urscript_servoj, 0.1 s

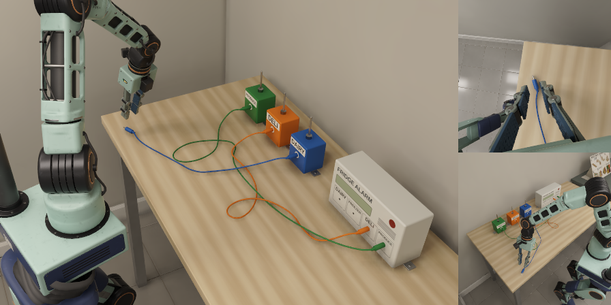R joints -54 25 -25 112 41 46 -98, 380 338 91, -6 33 -94, 98 18 0, 27. Torso joints 336. Base. Camera -298 -935 1052, 51 60 -62, 77 -64 2
servoj([-0.9477, 0.4322, -0.4306, 1.9586, 0.7225, 0.7943, -1.7055])
rq_move(206)
set_torso([0.336])
set_base([0.000, 0.000, 0.0000])

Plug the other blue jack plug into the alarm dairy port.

servoj([-0.9219, 0.4630, -0.3974, 1.9603, 0.7542, 0.7737, -1.7734])
set_base([0.000, 0.000, -0.0001])
